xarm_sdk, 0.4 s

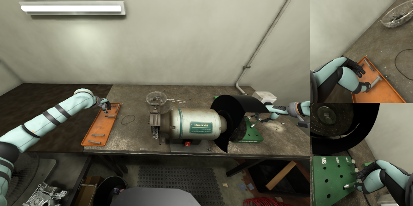R 456 -537 120, 3 -2 -100, 86 52 2, 9, tips 13 28 104, 18 49 105, 4 52 105. L 542 315 68, -2 -6 -100, -100 -1 3, 24, tips 13 -21 104, 18 -58 105, 4 -57 105. Base. Head 2 40. Camera 102 3 551, 73 2 -68, 3 -100 0
right.set_servo_cartesian([455.9, -536.7, 120.4, 179.0, 1.8, 121.0])
right.set_gripper_position(100)
right.move_thumb(12.7, 28.4, 104.3)
right.move_index(17.8, 48.9, 104.6)
right.move_middle(3.7, 52.0, 105.3)
left.set_servo_cartesian([542.2, 315.4, 68.4, 178.6, -3.4, -89.6])
left.set_gripper_position(254)
left.move_thumb(12.8, -20.9, 104.4)
left.move_index(17.6, -57.7, 105.4)
left.move_middle(3.7, -57.4, 104.7)
base.move(0.0, 0.0, 0.0)
head.move(1.7, 40.1)

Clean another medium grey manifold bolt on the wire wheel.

right.set_servo_cartesian([456.9, -538.9, 117.3, 179.0, 1.8, 121.0])
right.set_gripper_position(0)
right.move_thumb(12.5, 37.4, 101.4)
right.move_index(17.6, 46.2, 103.7)
right.move_middle(4.0, 45.8, 102.6)
left.set_servo_cartesian([542.0, 315.0, 62.6, 178.5, -3.5, -89.6])
left.set_gripper_position(225)
left.move_thumb(12.8, -23.4, 104.4)
left.move_index(17.6, -55.7, 105.4)
left.move_middle(3.7, -58.0, 104.6)
base.move(0.0, 0.2, 0.0)
